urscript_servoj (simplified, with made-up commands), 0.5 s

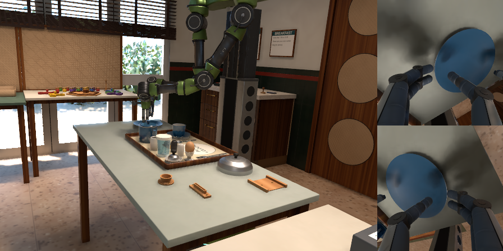R joints 48 -12 103 53 -105 80, 346 -338 61, 13 22 -97, -48 -84 -25, 28, tips 0 -24 146, 12 22 147, -12 22 147. L joints -35 22 62 55 -82 88, 436 -183 60, -13 -22 -97, -48 -84 25, 28, tips 0 23 145, 12 -22 146, -12 -22 146. Torso joints 745. Base. Camera 1122 1476 448, -50 -84 -23, -86 50 5
right: servoj([0.8378, -0.2083, 1.7936, 0.9302, -1.8366, 1.3886])
right: rq_move(198)
right: set_thumb([0.000, -0.024, 0.146])
right: set_index([0.012, 0.022, 0.147])
right: set_middle([-0.012, 0.022, 0.147])
left: servoj([-0.6145, 0.3804, 1.0828, 0.9625, -1.4311, 1.5417])
left: rq_move(198)
left: set_thumb([0.000, 0.023, 0.145])
left: set_index([0.012, -0.022, 0.146])
left: set_middle([-0.012, -0.022, 0.146])
set_torso([0.745])
set_base([0.000, 0.000, 0.0000])

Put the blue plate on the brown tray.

right: servoj([0.8455, -0.1922, 1.7171, 0.9257, -1.8090, 1.3370])
right: rq_move(197)
right: set_thumb([0.000, -0.023, 0.146])
left: servoj([-0.6146, 0.4008, 0.9919, 0.9718, -1.3908, 1.4831])
set_base([0.000, 0.000, 0.0001])
